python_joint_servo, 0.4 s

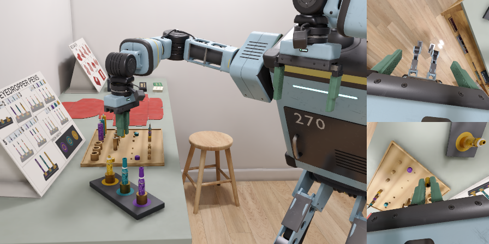R joints -16 103 41 102 98 -84 -83, 448 -492 127, 0 0 -100, 97 24 0, 12. L joints 149 21 -82 108 -58 98 -89, 363 41 326, 0 0 -100, 0 -100 0, 110. Torso joints 382. Base. Camera 1083 393 526, -68 -66 -32, -71 71 2
right.servo_j([-0.282, 1.797, 0.723, 1.786, 1.706, -1.466, -1.449])
right.gripper.move(0.012)
left.servo_j([2.592, 0.368, -1.431, 1.888, -1.004, 1.710, -1.546])
left.gripper.move(0.110)
torso.move(0.382)
base.move(0.000, 0.000, 0.000)

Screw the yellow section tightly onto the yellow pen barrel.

right.servo_j([-0.387, 2.015, 0.769, 1.655, 1.833, -1.385, -2.164])
right.gripper.move(0.008)
left.servo_j([2.590, 0.368, -1.432, 1.889, -1.005, 1.708, -1.546])
